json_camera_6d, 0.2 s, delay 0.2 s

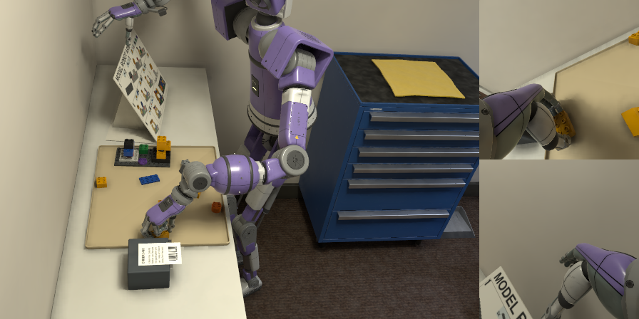R -439 -421 1722, -44 80 40, -77 -11 -63, 96, tips 15 -12 123, 21 106 124, 4 106 125, -13 107 122. L -238 215 1474, -11 78 62, 87 -23 44, 43, tips 15 -16 124, 23 -74 125, 6 -74 125, -10 -40 59. Base. Camera 1990, 11 -78 -62
{"right": {"position": [-0.439, -0.421, 1.722], "rotation": [0.461, 0.587, -0.666, -0.769, -0.112, -0.630], "gripper": 0.096, "thumb": [0.015, -0.012, 0.123], "index": [0.021, 0.106, 0.124], "middle": [0.004, 0.106, 0.125], "ring": [-0.013, 0.107, 0.122]}, "left": {"position": [-0.238, 0.215, 1.474], "rotation": [-0.485, -0.583, 0.652, 0.868, -0.229, 0.441], "gripper": 0.043, "thumb": [0.015, -0.016, 0.124], "index": [0.023, -0.074, 0.125], "middle": [0.006, -0.074, 0.125], "ring": [-0.010, -0.040, 0.059]}, "base": [0.000, 0.000, 0.000]}

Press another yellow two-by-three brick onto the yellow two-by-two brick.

{"right": {"position": [-0.439, -0.421, 1.722], "rotation": [0.461, 0.587, -0.666, -0.769, -0.112, -0.630], "gripper": 0.096, "thumb": [0.015, -0.012, 0.123], "index": [0.021, 0.106, 0.124], "middle": [0.004, 0.106, 0.125], "ring": [-0.013, 0.107, 0.122]}, "left": {"position": [-0.239, 0.178, 1.485], "rotation": [-0.452, -0.592, 0.668, 0.885, -0.207, 0.416], "gripper": 0.028, "thumb": [0.016, -0.031, 0.122], "index": [0.023, -0.067, 0.124], "middle": [0.006, -0.067, 0.123], "ring": [-0.010, -0.042, 0.056]}, "base": [0.000, 0.000, 0.000]}
